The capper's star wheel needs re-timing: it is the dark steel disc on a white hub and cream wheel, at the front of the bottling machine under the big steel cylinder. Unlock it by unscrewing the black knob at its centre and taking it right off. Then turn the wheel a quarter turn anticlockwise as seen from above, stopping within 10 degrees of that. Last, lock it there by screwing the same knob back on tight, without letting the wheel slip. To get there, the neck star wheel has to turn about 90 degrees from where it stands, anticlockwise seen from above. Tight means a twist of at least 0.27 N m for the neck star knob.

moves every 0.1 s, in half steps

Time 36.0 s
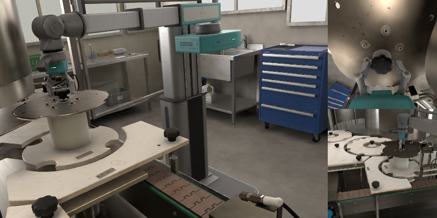C519 R414547459500600500400500506055e429498479

R500500500502594500500
R500500500502594500500
R502500500500594500500
R502500500500594500500
R500500500500594500500
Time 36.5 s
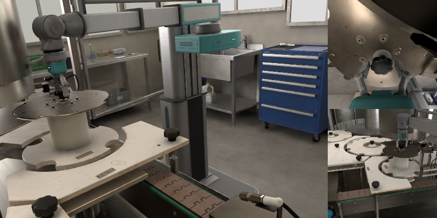C519 R414547459500600500442500582055e429498478

R500500500500594500500
R500500500500594500500
R500500500500594500500
R500500500500594498500
R500500500500594498500
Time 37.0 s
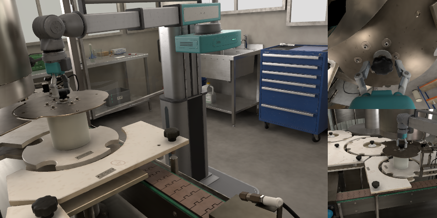C519 R414547459500600500528500596055e429498479

R500500500502594500500
R500500500502594500500
R500500500500594500500
R500500500500596500500
R500500500500594500500
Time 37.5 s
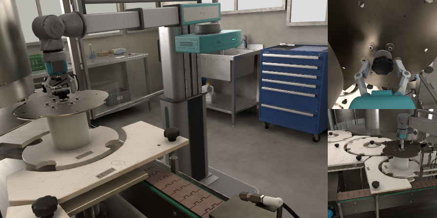C519 R414547459500600500592500538055e429498478

R500500500500594500500
R500500500500592500482
R500500502500564500500
R500500500500526500500
R500500500500478500500
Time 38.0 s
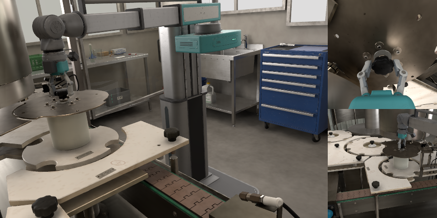C519 R414547459500600500597500474046e430498479

R498500500500432500500
R498500500500408500500
R498500500500402500500
R498500500500402500490
R500500500500402500500
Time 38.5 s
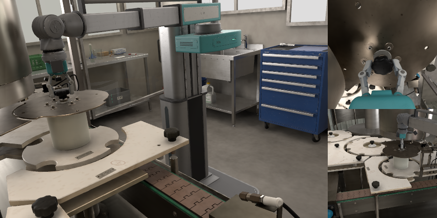C519 R414547459500600500587500550045e429498478

R500500500498404500500
R500500500498402500500
R500500500498402500500
R500500502498402502500
R500500502498402502500
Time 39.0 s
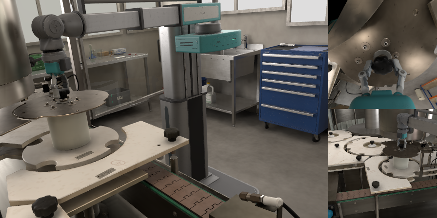C519 R414547459500600500514500599044e429498478

R500500502498402500500
R500500502498402500500
R500500502498402500500
R500502502498402500500
R500502502500402498500
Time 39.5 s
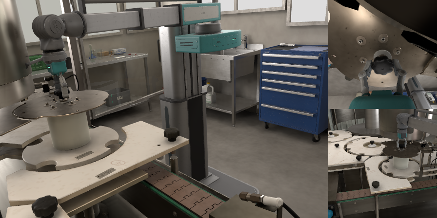C519 R414547458499600500430500571044e430498478

R500502504500402498500
R498502504500404500500
R498500504500404500500
R498500504500402500500
R498502504500402500500
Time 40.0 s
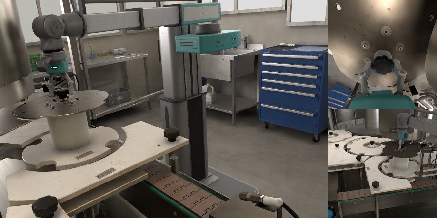C519 R414547458500600500401500489044e429498478

R498502504500400500500
R498502504500400502500
R496502502500402502500
R496502502500428500500
R496502502500468500500
